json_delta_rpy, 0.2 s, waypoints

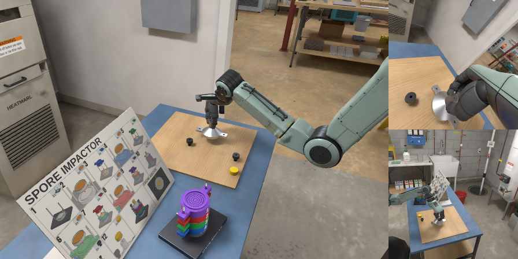R 617 180 897, 0 0 -100, 93 -36 0, 15, tips 19 39 148, 31 73 150, 8 73 149, -14 52 67. Base. Camera -191 699 1520, 72 -39 -57, -46 -89 3

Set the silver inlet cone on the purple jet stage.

{"arm": {"position": {"x": 0.1, "y": 0.1, "z": 26.7}, "grip": 0.00, "thumb": {"thumb_x": 3.0, "thumb_y": 26.0, "thumb_z": -9.5}, "index": {"index_x": -2.7, "index_y": -14.4, "index_z": -5.5}, "middle": {"middle_x": -0.6, "middle_y": -12.1, "middle_z": -5.3}, "ring": {"ring_x": 0.0, "ring_y": -0.5, "ring_z": -0.1}}, "base": {"forward": -0.2, "left": 0.0, "turn_left": 0.0}}
